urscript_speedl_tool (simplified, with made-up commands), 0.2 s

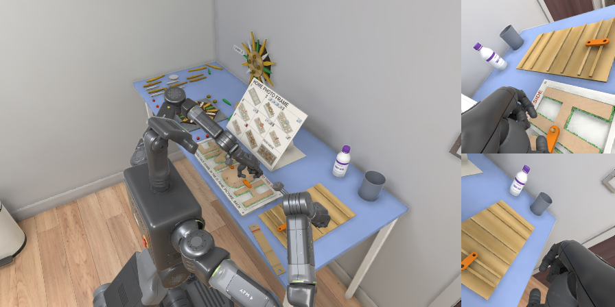R 264 862 619, 0 100 0, 82 0 57, 16, tips 17 25 106, 17 69 107, 6 44 74, -10 40 66, -22 40 59. L 86 990 966, 0 100 -2, -100 1 6, 18, tips 17 -24 107, 17 -69 108, 6 -44 74, -10 -40 66, -22 -39 60. Base. Camera 1068, 0 66 75, 100 0 0

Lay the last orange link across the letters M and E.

right: speedl(in_tool([-0.002, 0.001, 0.001, 0.00, 0.00, 0.00]), a=5)
right: rq_move(212)
right: set_thumb([0.000, 0.000, 0.000])
right: set_index([0.000, 0.000, 0.000])
right: set_middle([0.000, 0.000, 0.000])
right: set_ring([0.000, 0.000, 0.000])
right: set_little([0.000, 0.000, 0.000])
left: speedl(in_tool([0.141, -0.108, 0.010, -0.03, -0.01, 0.68]), a=5)
left: rq_move(208)
left: set_thumb([0.000, 0.000, 0.000])
left: set_index([0.000, 0.000, 0.000])
left: set_middle([0.000, 0.000, 0.000])
left: set_ring([0.000, 0.000, 0.000])
left: set_little([0.000, 0.000, 0.000])
set_base([0.000, 0.000, 0.00])
